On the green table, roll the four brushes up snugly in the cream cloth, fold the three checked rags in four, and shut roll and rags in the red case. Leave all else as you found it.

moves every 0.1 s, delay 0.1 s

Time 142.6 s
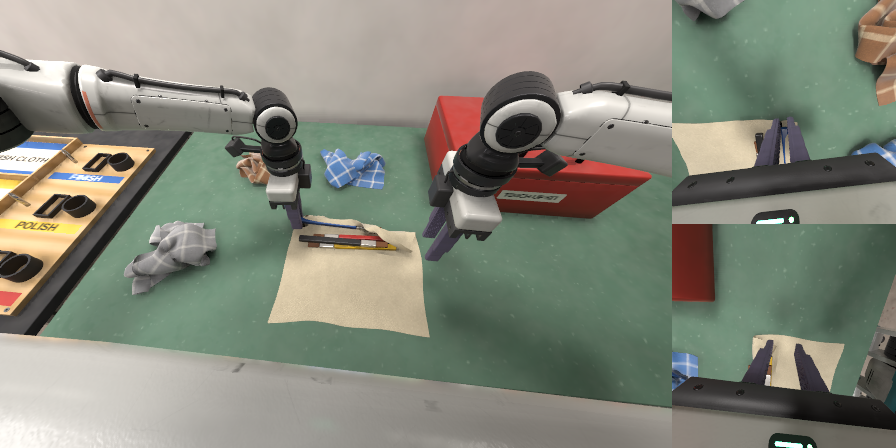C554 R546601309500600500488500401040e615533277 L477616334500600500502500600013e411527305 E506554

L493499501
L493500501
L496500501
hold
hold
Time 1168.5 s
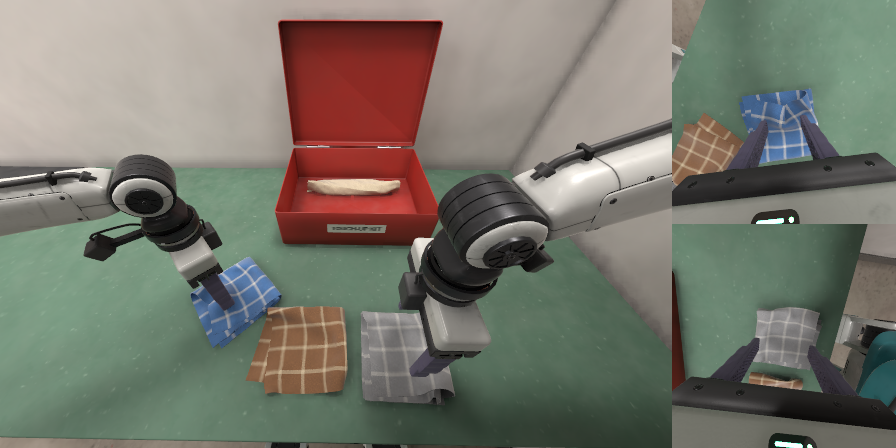C546 R531602285500600500498500400090e601506285 L441612309500600500433500574060e377536270 E500546

hold
hold
hold
L498503498500500500495
L495506496500500500490
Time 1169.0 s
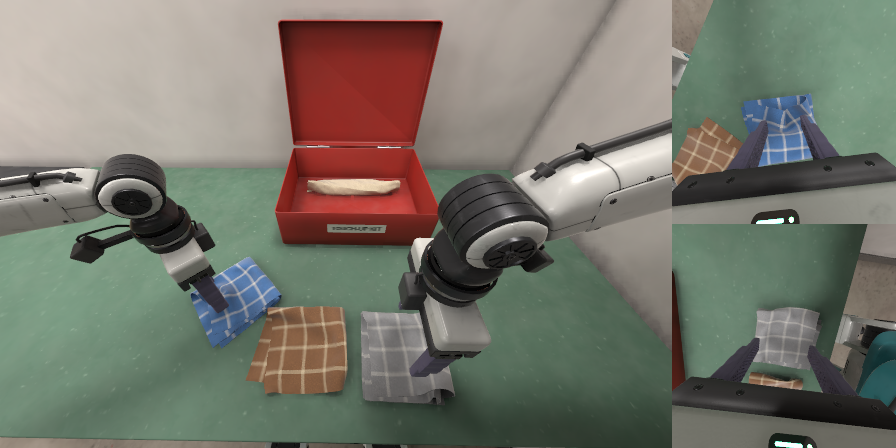C546 R531602285500600500498500400090e601506285 L439611308499600500433500574060e376535269 E500546

L494507496
L495506496
L497508497
L499509499
L500510500
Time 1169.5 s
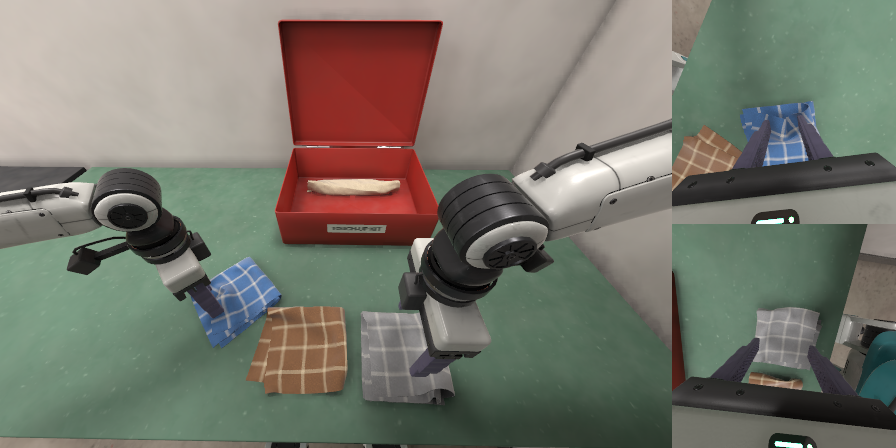C546 R531602285500600500498500400090e601506285 L437615306499600500433500574050e374537266 E500546

L500509500
L500505500
hold
L500500500500500499500
hold
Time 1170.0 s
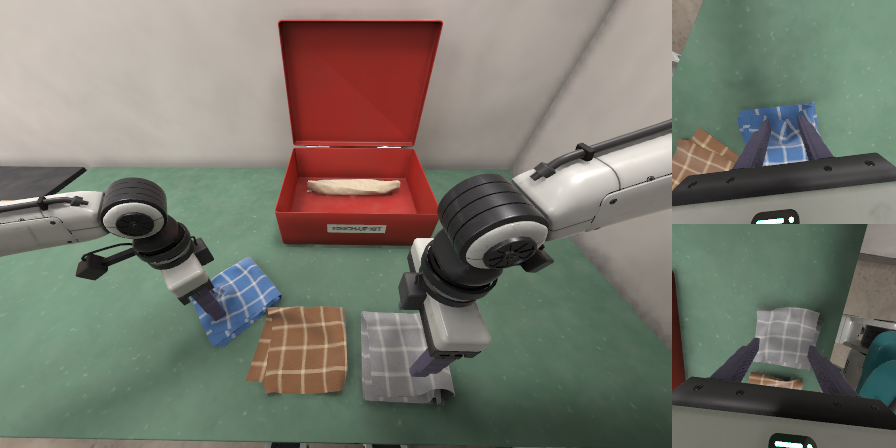C546 R531602285500600500498500400090e601506285 L437618306500600500433500574050e374538266 E500546

L500500500500500500500
hold
hold
L500501500
L500502500
L500503500
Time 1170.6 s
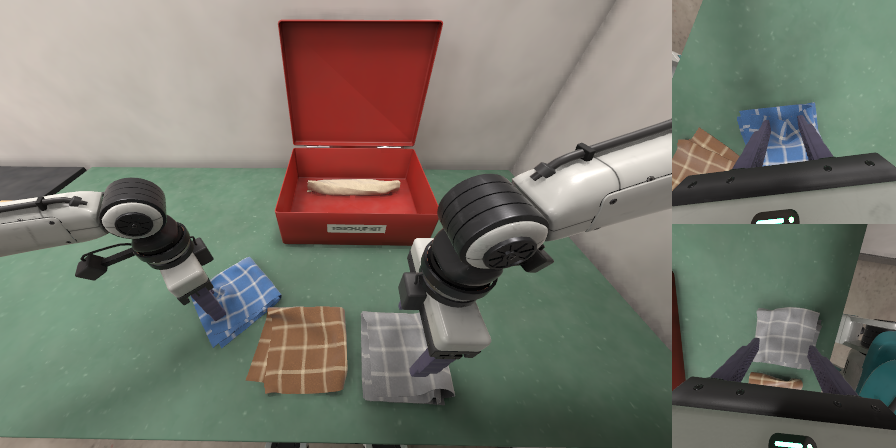C546 R531602285500600500498500400090e601506285 L437618306500600500433500574050e374538266 E500546

L500502500500500500503
L500500499
L499498499500500500507
L499500499
L499502498500500500504
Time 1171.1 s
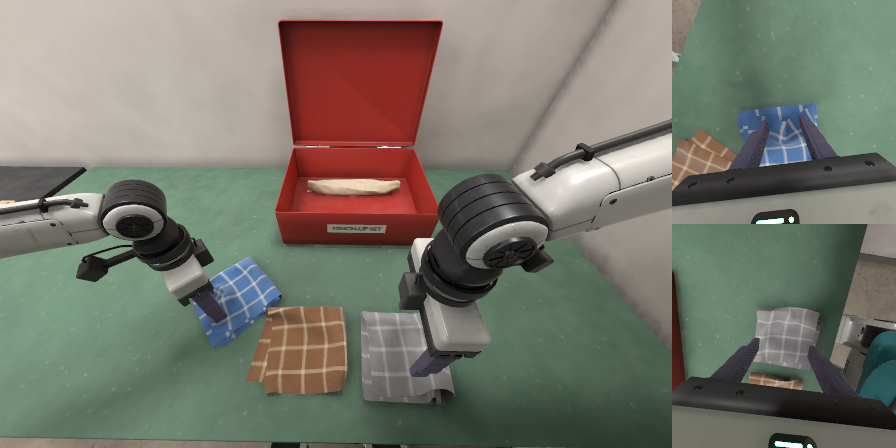C546 R531602285500600500498500400090e601506285 L437618306500600500433500574057e374538266 E500546

L499503498
L498503498500500500503
L498503498
L498503498499500500504
L498503497
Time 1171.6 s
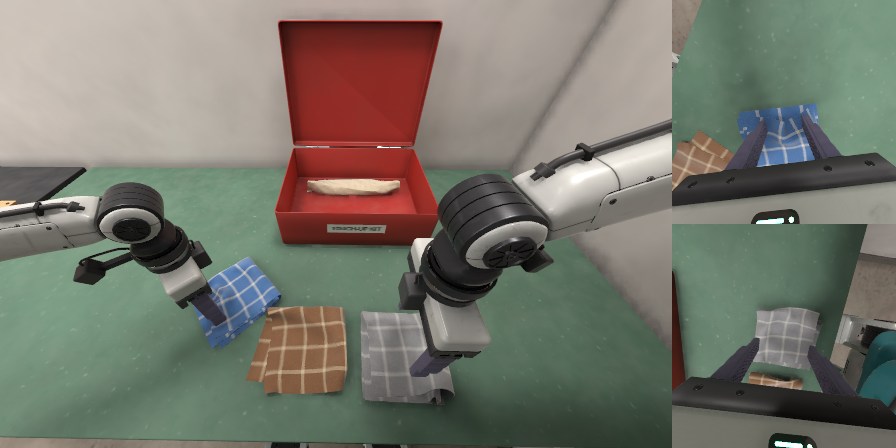C546 R531602285500600500498500400090e601506285 L436619305500600500433500574064e374539265 E500546

L498503497500500500504
L498503497
L498503497499500500504
L498503497
L497503497499500500505
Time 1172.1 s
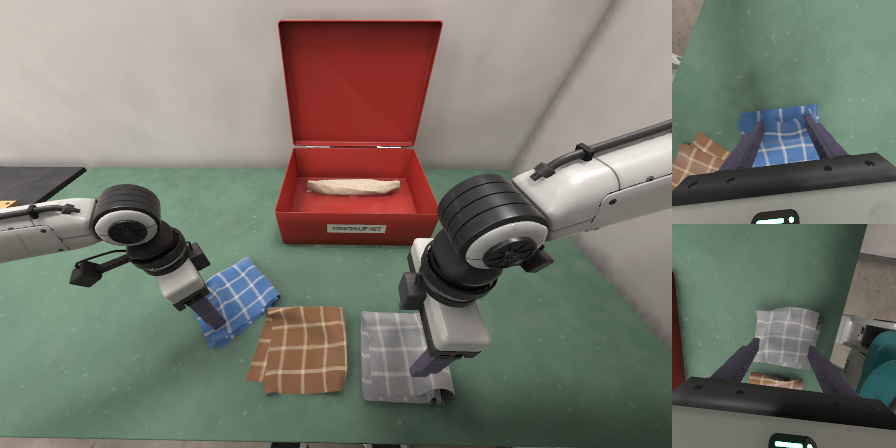C546 R531603285500600500498500400090e601506285 L436619304500600500433500575075e373539264 E500546

hold
L498503498500499500504
L498502497
L498503497
L498503498
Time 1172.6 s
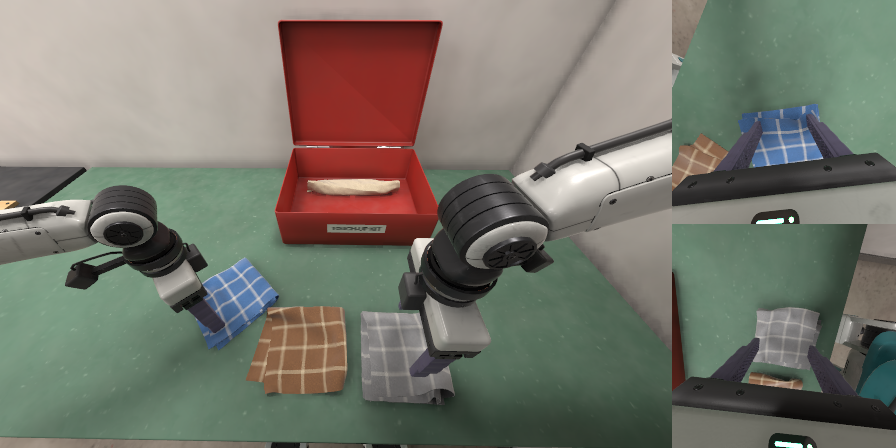C546 R531603285500600500498500400090e601506285 L435619303500600500433500574083e372539263 E500546

hold
hold
hold
L500496499
L499492499499501501500
L500489500
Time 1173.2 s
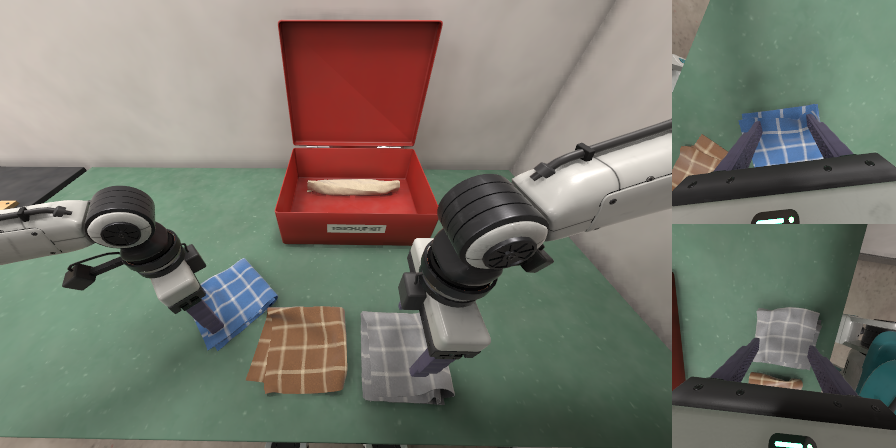C546 R531602285500600500498500400090e601506285 L435618303500600500433500574083e372538263 E500546

L501488502500501500494
L504487509500506500500
L507488518500512500488
L509488522500515500500
L509488522500515500494
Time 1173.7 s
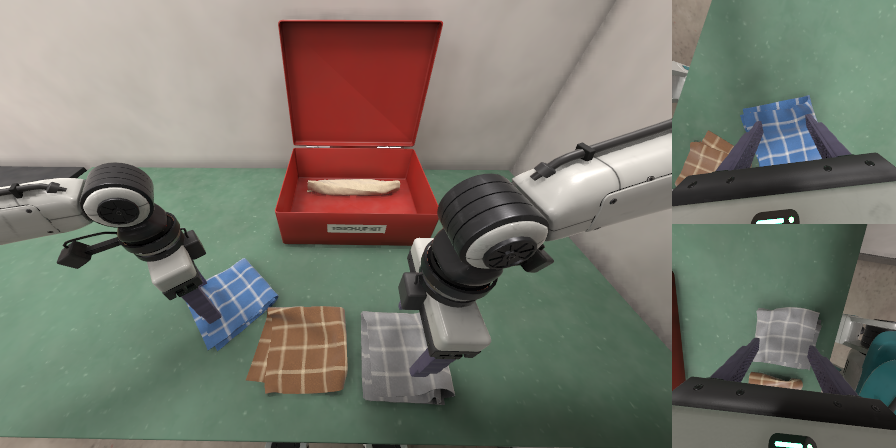C546 R531602285500600500498500400090e601506285 L436612307500600500441500580071e374536266 E500546

L509488522500515500500
L509488522500514500496
L510493520500514500500
L510499519501514500496
L510502518501514500500e513496514
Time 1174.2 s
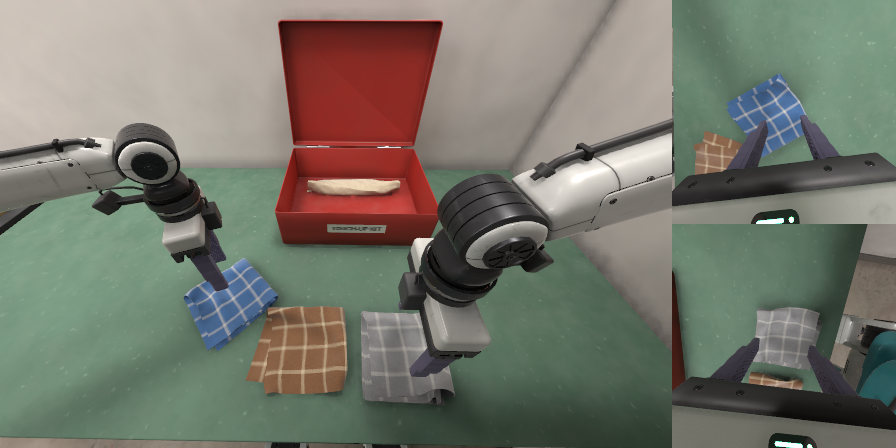C546 R531602285500600500498500400090e601506285 L441606319499600499465501594061e381535275 E500546

L510502518500514500497e512497513
L510501518500514500500
L510502518501514500496
L509502518501514500500
L509501517501513500500
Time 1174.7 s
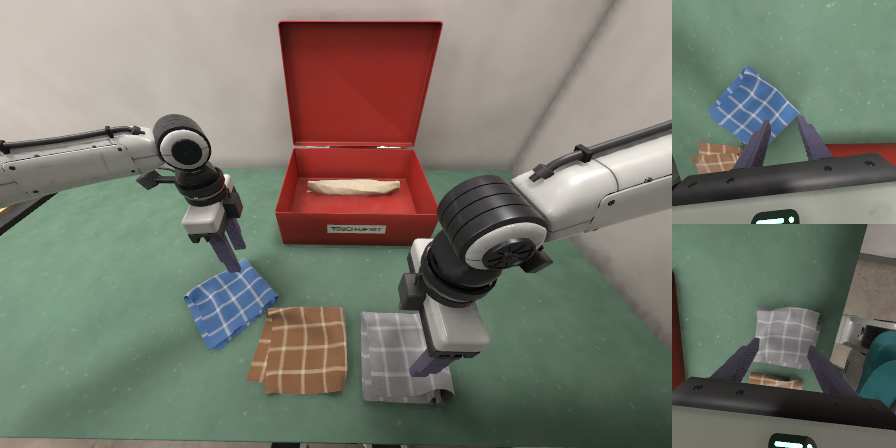C546 R531603285500600500498500400090e601507285 L447607329499600499492501600050e388534283 E500546

L506501510500508500500
hold
hold
hold
L496504500499499500496
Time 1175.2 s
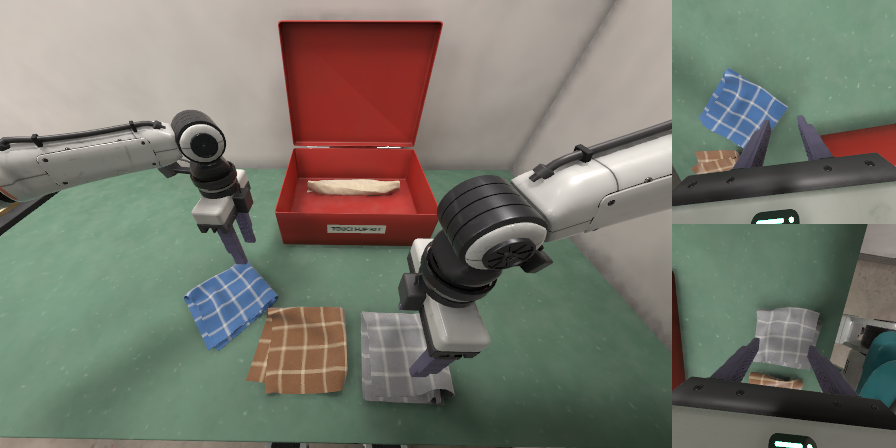C546 R531603285500600500498500400090e601507285 L449607333499600499505501600050e392535286 E500546

L493508500498499500492
L492510499497498499500
L492509499497498499489
L492509499496498500500
L493509499
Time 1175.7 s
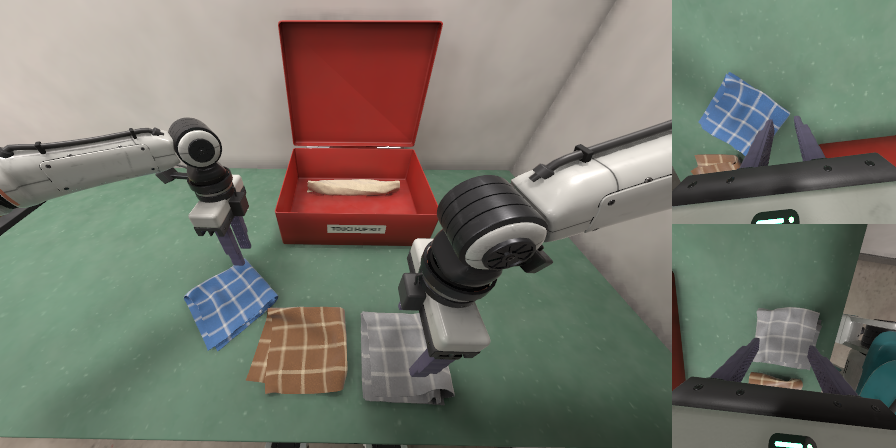C546 R531603285500600500498500400090e601507285 L446611333500600495502505600038e391537285 E500546

L496510500498499500500
L498510500
L500510500
L500510500
L500506500
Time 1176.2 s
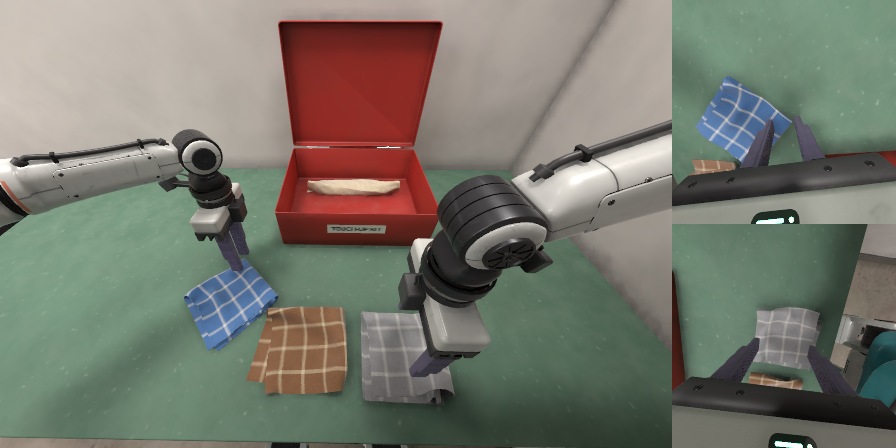C546 R531603285500600500498500400090e601507285 L444617333500600492501508600038e391539285 E500546

L500502500
hold
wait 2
L500501500
L500503500
L500503500
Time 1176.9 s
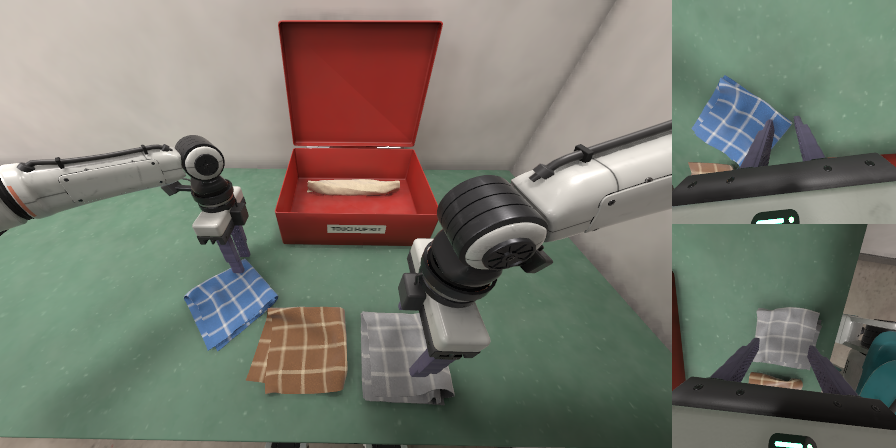C546 R531603285500600500498500400090e601507285 L444619333500600492501508600038e391540285 E500546

L500503500
L500503500
L500504499500500500497
L500505498
L500505498
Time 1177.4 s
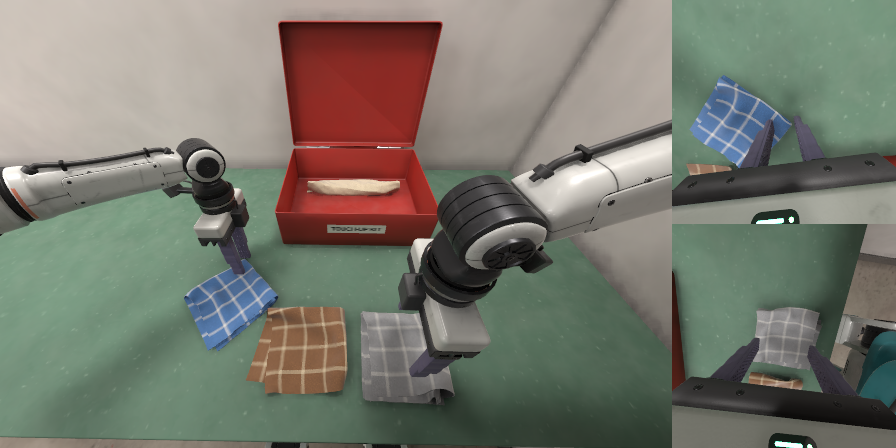C546 R531603285500600500498500400090e601507285 L444620333500600492501508600038e391541286 E500546

L500504497
L500504496500500500497
hold
L500503497500500500497
L500503497
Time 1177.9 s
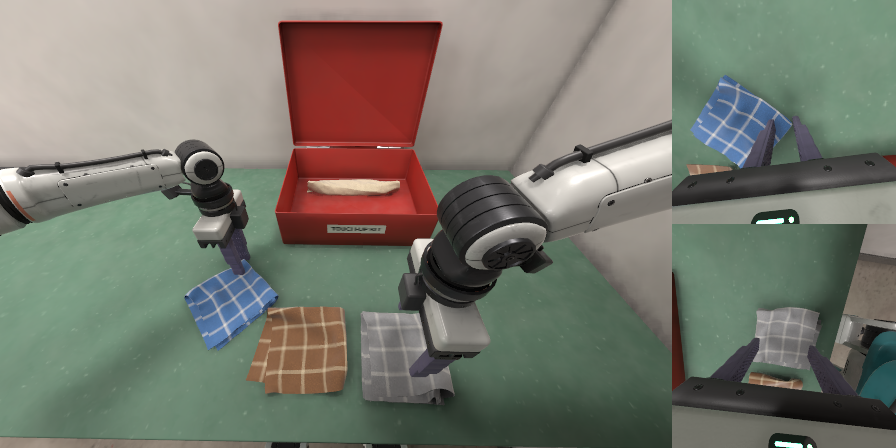C546 R531603285500600500498500400090e601507285 L444620332500600492501508600030e391541285 E500546

L500503497500500500497
L500503497
L500503497499500500497
L500503497
L500503497500500500497
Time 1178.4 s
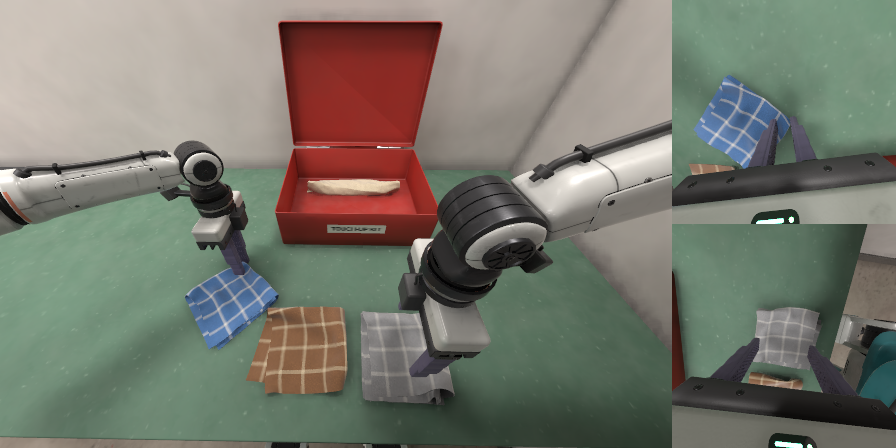C546 R531603285500600500498500400090e601507285 L444620331500600492501508600024e390541285 E500546

L500503496
L500504497500500500497
L500504497
L500504498500500500497
hold
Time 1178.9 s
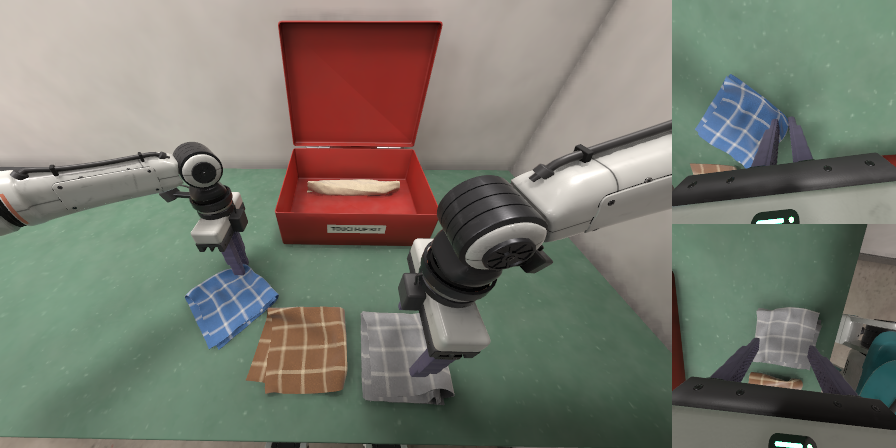C546 R531603285500600500498500400090e601507285 L444620330500600492501508600016e390541284 E500546

L499503499499500500497
hold
L500503500500500500497
hold
L500503500500500500497
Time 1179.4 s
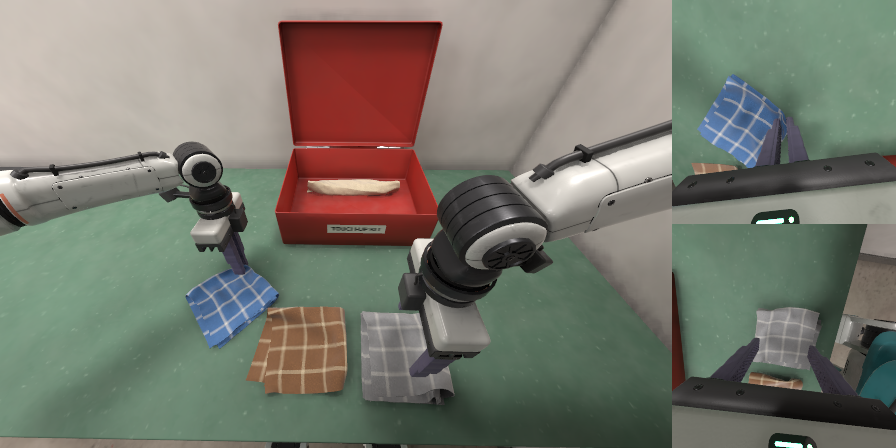C546 R531603285500600500498500400090e601507285 L444620329500600492501508600011e390541284 E500546

hold
L499504500500500500497
hold
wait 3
L500503500501500501506
hold
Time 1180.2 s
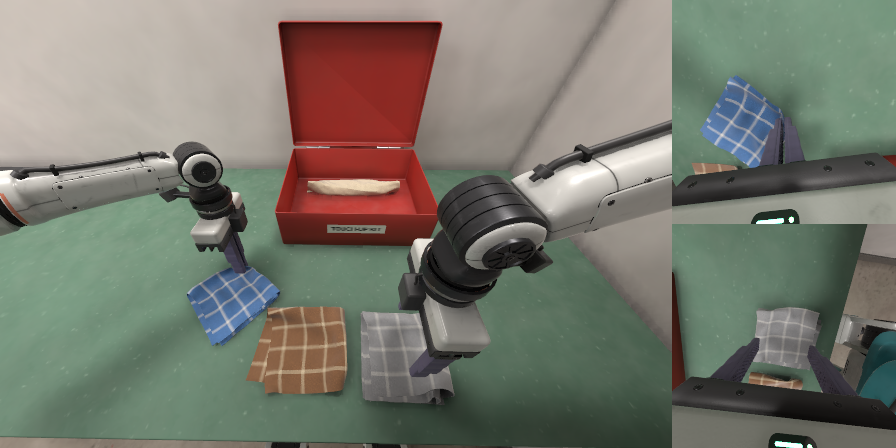C546 R531603285500600500498500400090e601507285 L444620329500600492501508600004e390541284 E500546

L499504500500500500500
hold
hold
hold
L500498500
L499495500
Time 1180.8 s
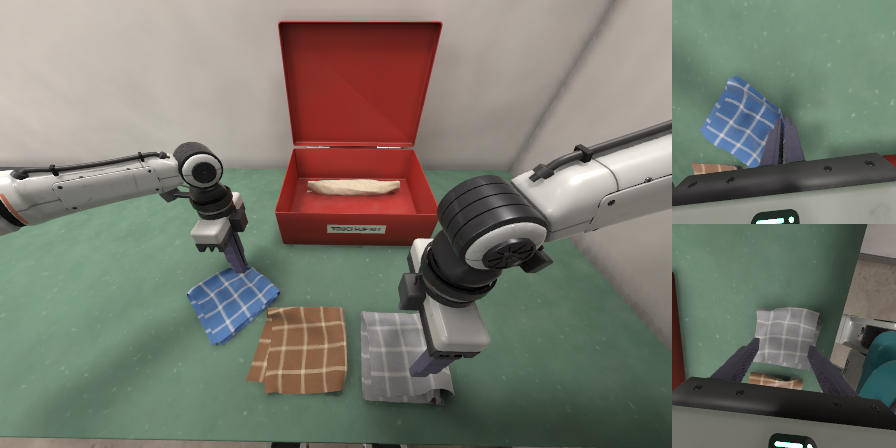C546 R531603285500600500498500400090e601507285 L444620329500600492501508600005e390541284 E500546

L500493500
L500491499
L500488499
L500486498501500500500
L500485497502500500500
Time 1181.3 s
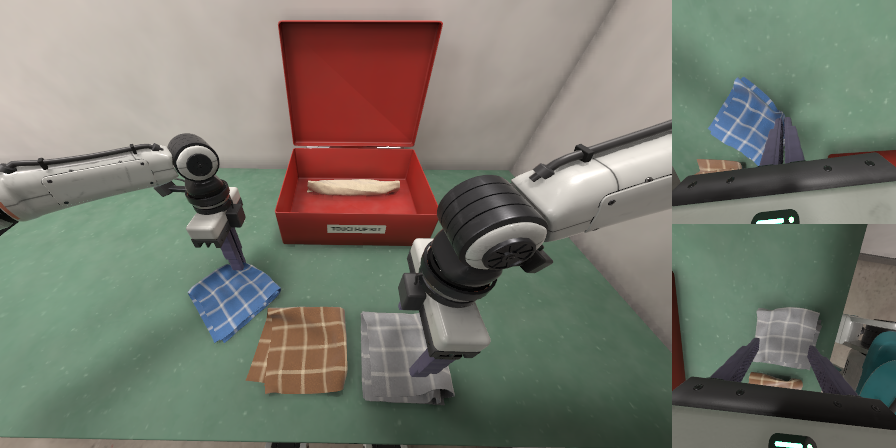C546 R531603285500600500498500400090e601506285 L444615329500600492501508600004e389539284 E500546

L500485497502500500500
L500485498502500500500
L500485498502500500500
L501485496
L501484496501500500500
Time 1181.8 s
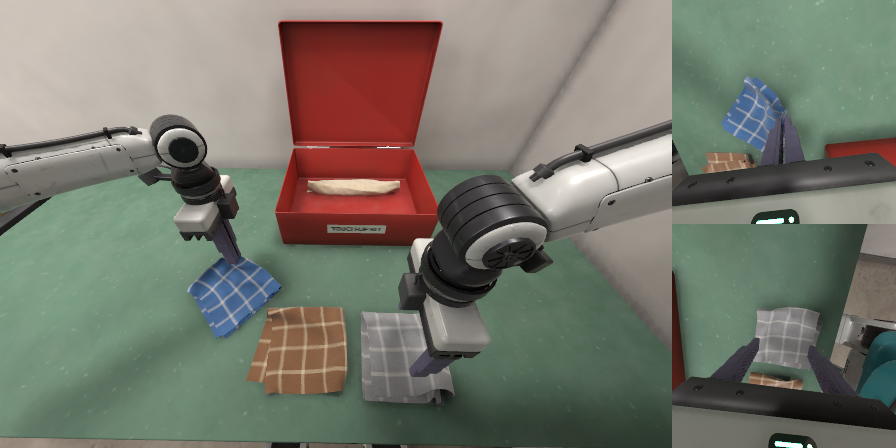C546 R531603285500600500498500400090e601507285 L444607328500600497501503600004e387536281 E500546

L500484496
L499485496501500500500
L499485496
L500484496501500500500e498489497
L501484495e498490497
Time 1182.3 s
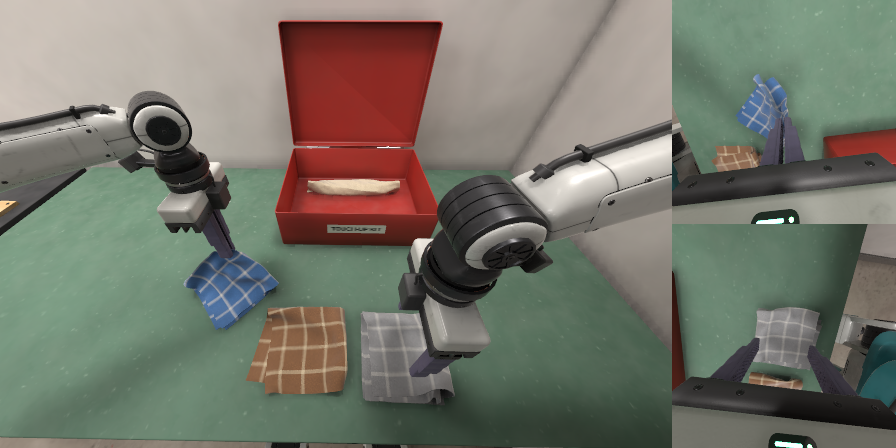C546 R531603285500600500498500400090e601507285 L444598325500600499501501600004e385533280 E500546

L500486496501500500500
L499492498
L500497499
hold
hold
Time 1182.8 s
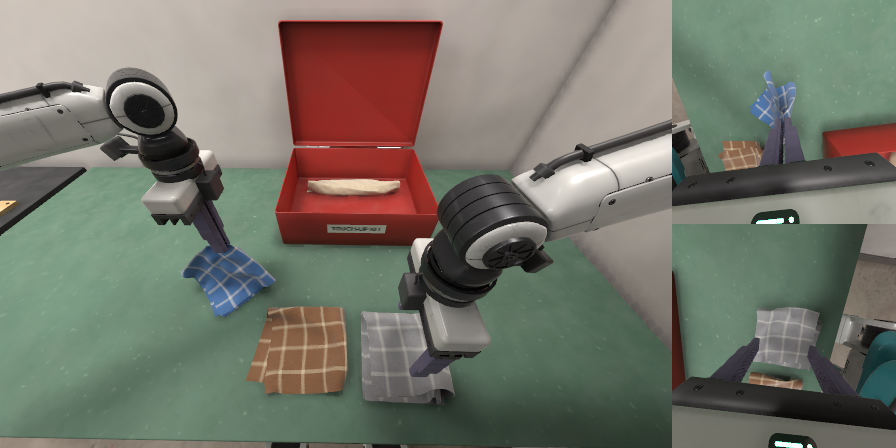C546 R531603285500600500498500400090e601506285 L444592324500600500500500600004e384530278 E500546

hold
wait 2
L500488499500496500500
L500475497500492500500
L501469497500491500500
L501470497500490501500
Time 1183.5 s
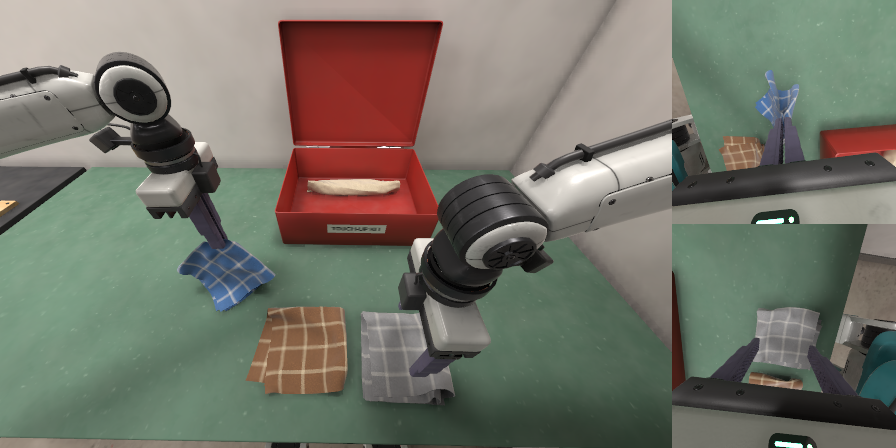C546 R531603285500600500498500400090e601506285 L444587323500600500495500600004e384528278 E500546

L501471497500490501500
L501472497500490500500
L504474501499488499500
L507478505498486499500e510486506
L508480508498484499500
